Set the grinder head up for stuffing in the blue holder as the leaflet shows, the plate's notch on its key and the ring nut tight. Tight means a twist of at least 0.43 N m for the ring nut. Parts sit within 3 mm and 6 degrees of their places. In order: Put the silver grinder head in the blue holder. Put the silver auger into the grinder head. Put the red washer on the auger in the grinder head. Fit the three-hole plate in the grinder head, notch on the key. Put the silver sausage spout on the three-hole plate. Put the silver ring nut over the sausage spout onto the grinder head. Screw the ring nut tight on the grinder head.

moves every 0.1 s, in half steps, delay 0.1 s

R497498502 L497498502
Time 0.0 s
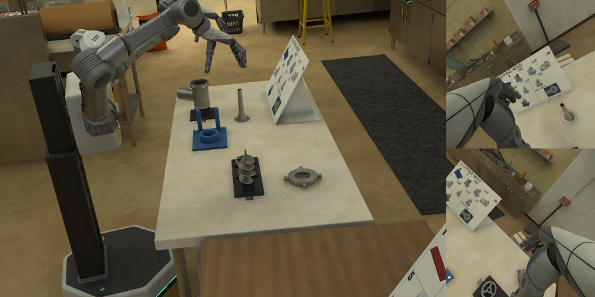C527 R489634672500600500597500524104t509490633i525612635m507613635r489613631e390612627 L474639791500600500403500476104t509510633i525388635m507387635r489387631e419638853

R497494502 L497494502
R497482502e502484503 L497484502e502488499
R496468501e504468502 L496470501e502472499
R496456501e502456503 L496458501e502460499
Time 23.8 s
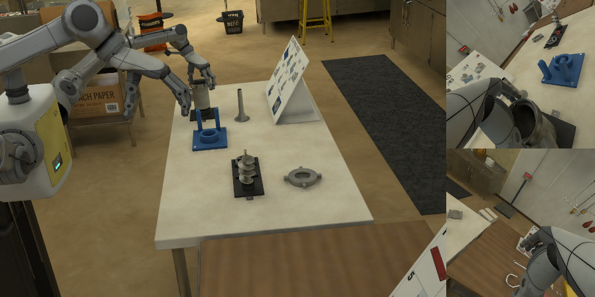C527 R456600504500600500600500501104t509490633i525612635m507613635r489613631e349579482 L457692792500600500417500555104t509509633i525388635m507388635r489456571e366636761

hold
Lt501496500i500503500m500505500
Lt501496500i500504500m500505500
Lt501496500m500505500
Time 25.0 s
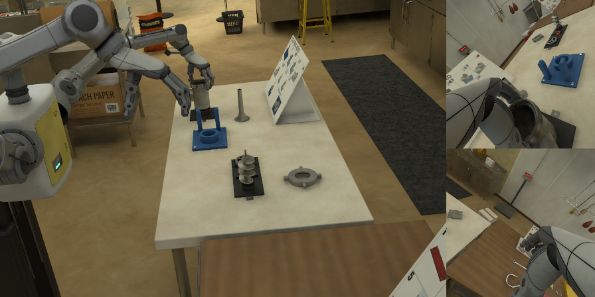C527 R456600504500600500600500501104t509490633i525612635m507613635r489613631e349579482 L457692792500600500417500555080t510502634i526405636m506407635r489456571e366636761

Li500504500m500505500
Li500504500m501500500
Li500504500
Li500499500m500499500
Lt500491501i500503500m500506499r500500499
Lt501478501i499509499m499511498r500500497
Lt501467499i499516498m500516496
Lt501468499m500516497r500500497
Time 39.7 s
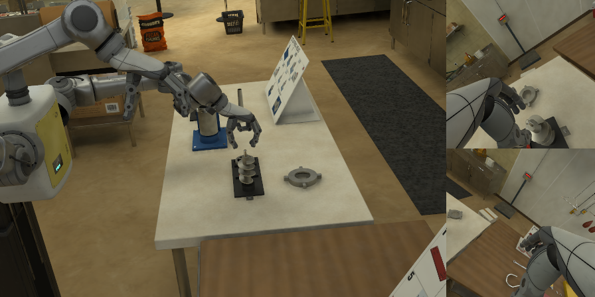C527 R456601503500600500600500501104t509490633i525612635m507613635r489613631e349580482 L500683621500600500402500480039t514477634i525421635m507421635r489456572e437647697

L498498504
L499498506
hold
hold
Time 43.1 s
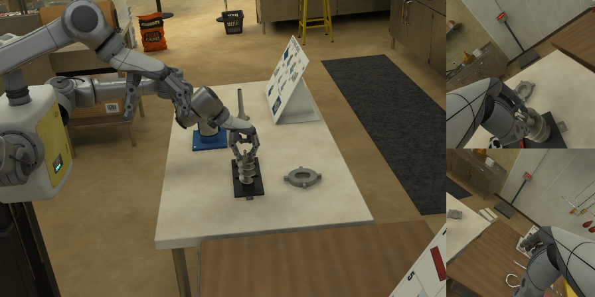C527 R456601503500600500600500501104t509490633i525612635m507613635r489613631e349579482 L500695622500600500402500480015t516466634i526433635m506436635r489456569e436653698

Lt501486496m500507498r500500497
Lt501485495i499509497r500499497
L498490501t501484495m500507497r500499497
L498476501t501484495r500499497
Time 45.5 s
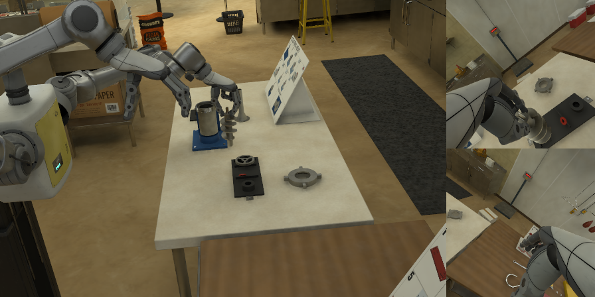C527 R456601503500600500600500501104t509490633i525612635m507613635r489613631e349579482 L487669660501600499400501502015t516465634i526433635m507436635r489454560e413639735

L466458599500516500500t501479492e414464562
L466458599500516500500t501479492
L466456599500516500500t501480493
L464458597498516501500t501480493
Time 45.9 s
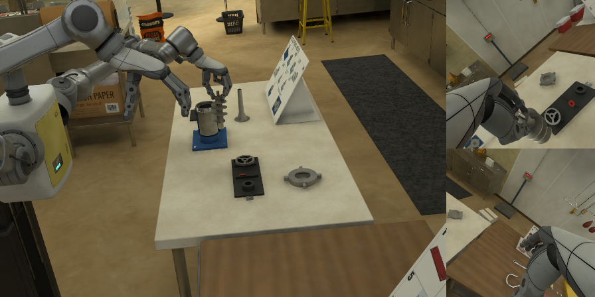C527 R456600503500600500600500501104t509490633i525612635m507613635r489613631e349579482 L479661681501600499401501515014t516465634i526433635m507436635r489454560e394632749

L464458597498516501500t501480493
L466458599499516498500t501480492
L467458598499516498500t501480493
L466464596500516500500t501480493
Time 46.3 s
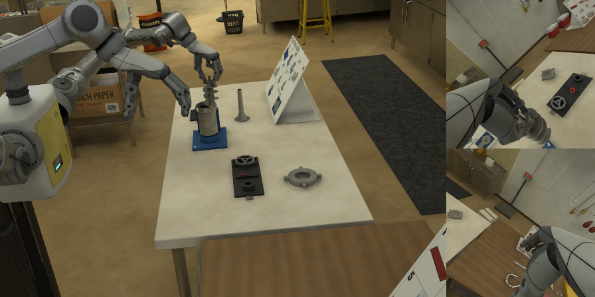C527 R456600503500600500600500501104t509490633i525612635m507613635r489613631e349579482 L472653702502600498404502527015t516465634i526433635m507436635r489454560e374625757

L467472588500516500500t501480493
L475490568500514500500t501480493
L485512538500510500500t501480493i498513495
L494520512500506500500t501480493
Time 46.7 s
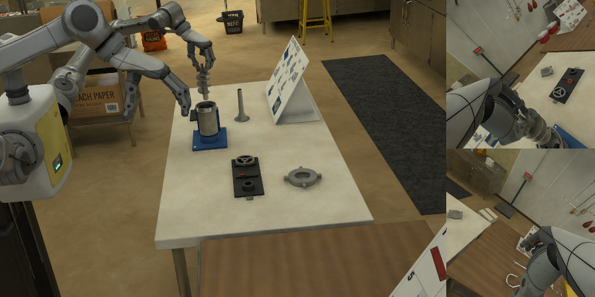C527 R456600504500600500600500501104t509490633i525612635m507613635r489613631e349579482 L466649720502600497408503538015t516465634i526433635m507436635r489454560e361620758

L497510502t501480493
L496498498t501479493
L496494498501500502500t501479493
Lt501480493
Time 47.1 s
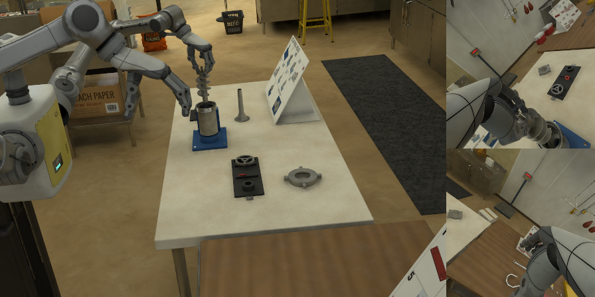C527 R456600504500600500600500501104t509490633i525612635m507613635r489613631e349579482 L466652722502600497409503541014t516465634i526433635m507436635r489454560e359619759

Lt501479493m500508497
Lt501479493
Lt501479493
Lt501479493m499508496
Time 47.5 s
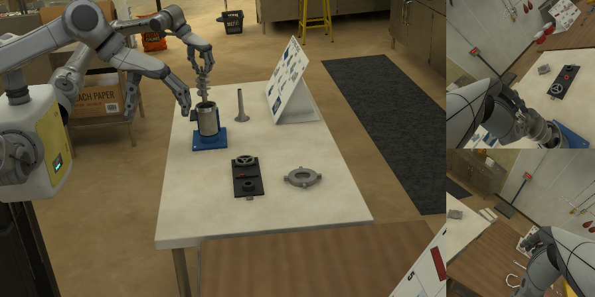C527 R456600504500600500600500501104t509490633i525612635m507613635r489613631e349579482 L466652722501600497409502541015t516466634i526433635m507436635r489454560e359620759

L495494494t501479493
Lt501479493
L496492495t501479493
Lt501479493
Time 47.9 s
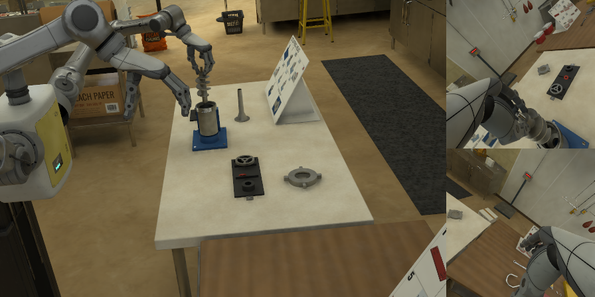C527 R456600504500600500600500501104t509490633i525612635m507613635r489613631e349579482 L465653721501600498409502541014t516466634i526433635m506437635r489454560e360620759

Lt501479493
L497496500t501479493
L497510500499500498500t501479493
L498528501t501479493
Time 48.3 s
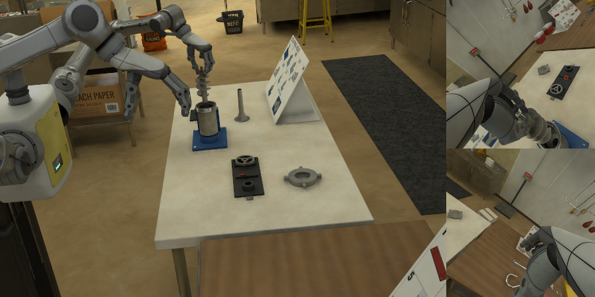C527 R456600504500600500600500501104t509490633i525612635m507613635r489613631e349579482 L465652721501600497409502541014t516466634i526433635m506437635r489454560e360620759

L498544501t501479493
L497552500t501479493
L496554498t501479493
L496554498t501479493
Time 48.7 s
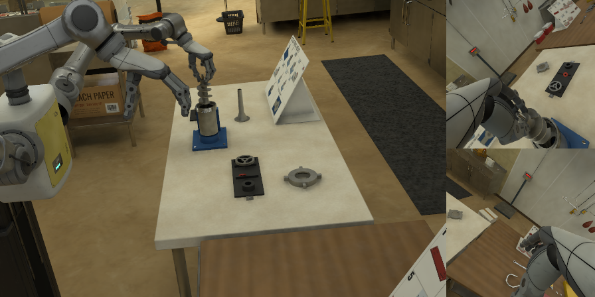C527 R456600504500600500600500501104t509490633i525612635m507613635r489613631e349579482 L466662721502600497409503541014t516466634i526433635m506437635r489454560e358621759

L496554498t501479493
L496552498t500479493
L496550498t500479493
L496544498500502497500t500479493
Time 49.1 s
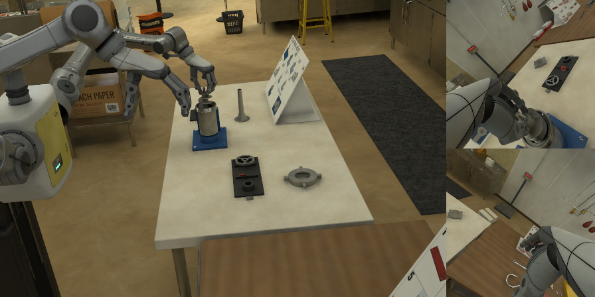C527 R456600504500600500600500501104t509490633i525612635m507613635r489613631e349579482 L465675722501600497409503541014t516466634i526433635m506437635r489454560e358623760

L497538500t500479493
L497532500500500500500t500479493m500507497
L498524497t500479492e510508500
L498520497t500479492e507504500
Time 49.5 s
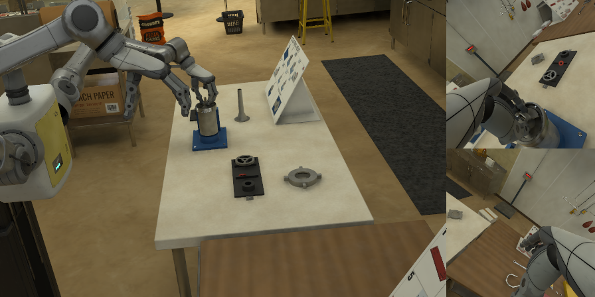C527 R456600504500600500600500501104t509490633i525612635m507613635r489613631e349579482 L465684722502600497409503541014t516466634i526433635m506437635r489454560e358625760

L496510498t500479493
L496502498t500479492i497513495
Lt500479492
Lt500479492
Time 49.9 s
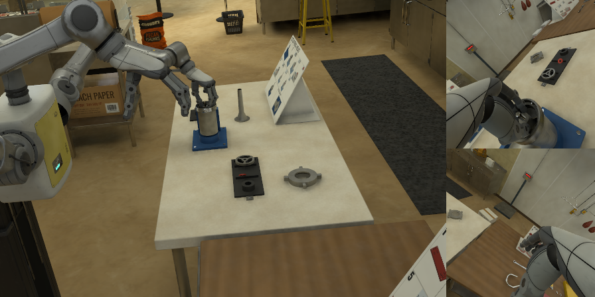C527 R455600504500600500600500501104t509490633i525612635m507613635r489613631e349579482 L465688721502600497409503541014t516466634i526433635m507437635r489454560e358625760

L499500498t500482494i498511497m500506498
Lt500492498i499505499m500502499
L499500498t500499500i500499500m500499500
Lt500501500
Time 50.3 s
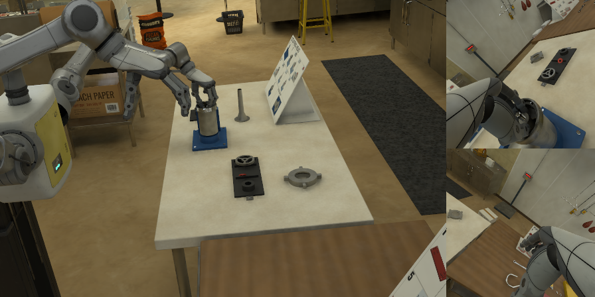C527 R456600504500600500600500501104t509490633i525612635m507613635r489613631e349579482 L465688721502600497409504541015t516466634i526433635m507437635r489454560e358625760

Li500499500m500498500
Lt500501500i500499500m500496501
Lt500502500i500497500m500494501
Lt499504500i500496500m500491501
Lt499505500i500498500m500489502
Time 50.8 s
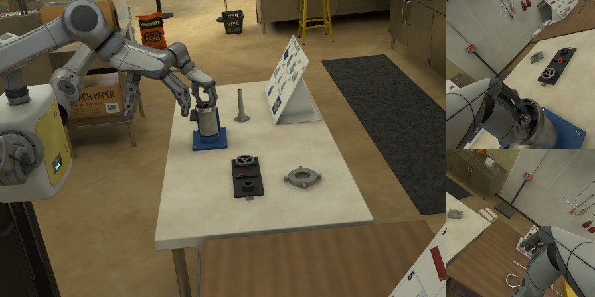C527 R456600503500600500600500501104t509490633i525612635m507613635r489613631e349579482 L465688721502600497409503541017t516468634i526431635m506439634r489454560e358625760

L499488498m500488502
L499472498t499506500m500487503
L500456500t499506500m500488503
L497446500t500500501m500496501r500501503
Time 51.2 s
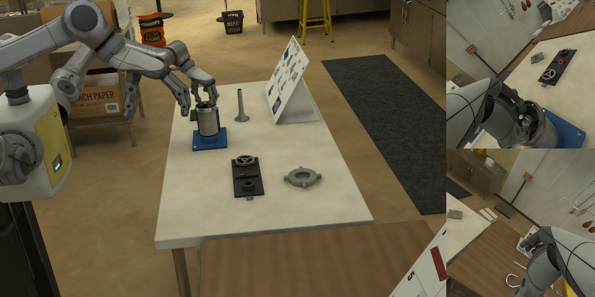C527 R456600503500600500600500501104t509490633i525612635m507613635r489613631e349579482 L465685721502600497409503541026t515472634i526429635m506429635r489454560e358625760

L497450500i500499500m500501500r500502506
L497462500t500497500m500503499r501503507
L497478500r500502507
Lr500501505
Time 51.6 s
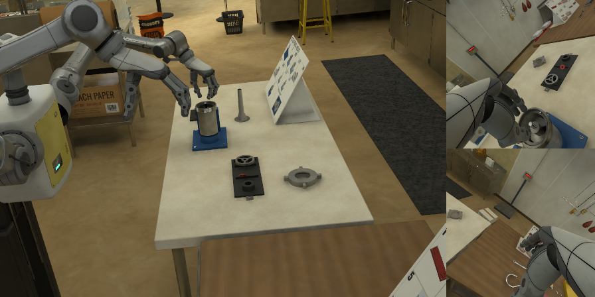C527 R455600503500600500600500501104t509490633i525612635m507613635r489613631e349579482 L466676721502600497409503541028t515472635i526428635m506426636r489456565e358622760

L497498500
Li499500500r500500502
hold
hold
hold
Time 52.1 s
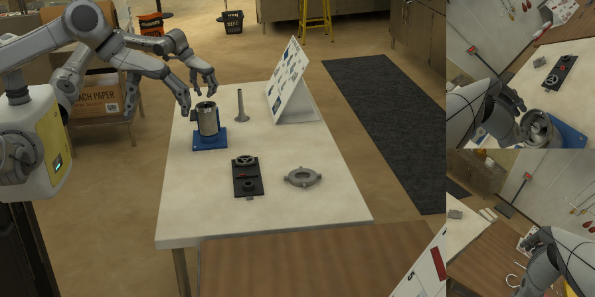C527 R456600503500600500600500501104t509490633i525612635m507613635r489613631e349579482 L465675721502600497409503541027t515471634i525428635m506427635r489457571e357622760

L498498501
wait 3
Li500499501
Lt499507502i500491502m500507496
Lt497520503i497477503m499522479
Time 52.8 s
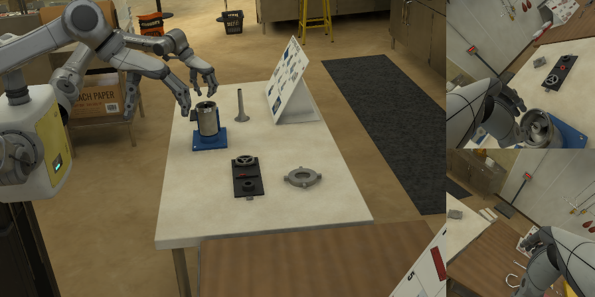C527 R456600503500600500600500501104t509490633i525612635m507613635r489613631e349579482 L465675722502600497409503541027t515471634i525427636m506428635r489457571e357622760

Lt495532500i495470500m500525460
Lt496528498i493471497m501516455
Lt497521497i494481496m501504472
Lm500501488
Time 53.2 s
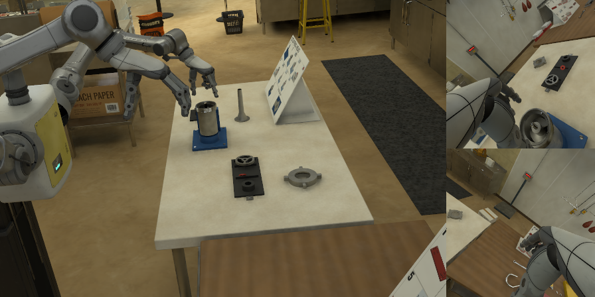C527 R456600503500600500600500501104t509490633i525612635m507613635r489613631e349579482 L465675722502600497409503541063t510503635i519393636m506453590r489457571e357622760

Lm500500494
Li499499500m500500495
L501494494498498501500t501495501i499503501
L505482484492494503500t501491501i499507501
